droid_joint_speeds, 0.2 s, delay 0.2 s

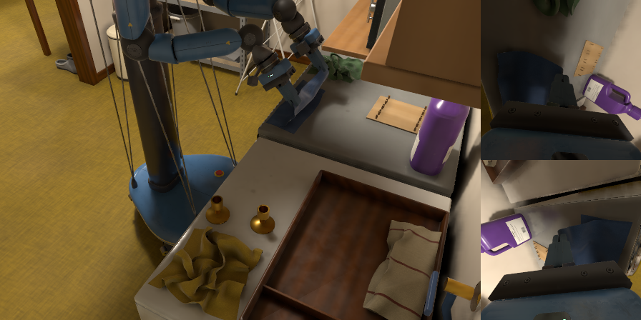R joints -26 -9 110 -19 -62 -61, 498 -88 950, 67 0 -74, -74 0 -67, 2. L joints -15 -11 111 -12 -59 -73, 505 143 949, 67 0 -74, 74 0 67, 2. Torso joints 795. Base. Camera 807 -1042 1610, -34 66 -67, 89 46 0

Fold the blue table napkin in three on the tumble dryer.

[-0.06, -0.09, 0.27, -0.01, -0.19, -0.01, 0.97, -0.03, -0.11, 0.27, -0.01, -0.17, 0.00, 0.97, 0.000, 0.000, 0.000, 0.00]
